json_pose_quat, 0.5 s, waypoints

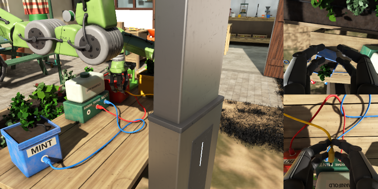R 339 -132 143, -3 -1 -100, -28 96 0, 0, tips 18 -4 146, 18 9 147, -18 15 146, -18 -12 145. L 498 357 287, 0 0 -100, 36 -93 0, 27, tips 18 22 146, 18 -22 147, -18 -21 146, -18 22 147. Base. Camera -420 568 542, 61 -69 -38, -75 -66 -1
{"right": {"position": [0.339, -0.132, 0.143], "rotation": [0.016, 0.139, -0.990, 0.001], "gripper": 0.000, "thumb": [0.018, -0.004, 0.146], "index": [0.018, 0.009, 0.147], "middle": [-0.018, 0.015, 0.146], "ring": [-0.018, -0.012, 0.145]}, "left": {"position": [0.498, 0.357, 0.287], "rotation": [0.000, -0.983, -0.181, 0.001], "gripper": 0.027, "thumb": [0.018, 0.022, 0.146], "index": [0.018, -0.022, 0.147], "middle": [-0.018, -0.021, 0.146], "ring": [-0.018, 0.022, 0.147]}, "base": [0.000, 0.000, 0.000]}

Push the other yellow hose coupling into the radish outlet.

{"right": {"position": [0.345, -0.093, 0.140], "rotation": [0.016, 0.142, -0.990, 0.002], "thumb": [0.018, 0.022, 0.129], "index": [0.018, -0.031, 0.120], "middle": [-0.018, -0.021, 0.124], "ring": [-0.018, 0.022, 0.124]}, "left": {"position": [0.504, 0.336, 0.292], "rotation": [-0.002, -0.984, -0.179, 0.001], "index": [0.018, -0.021, 0.147], "ring": [-0.018, 0.021, 0.147]}, "base": [-0.001, 0.000, 0.000]}
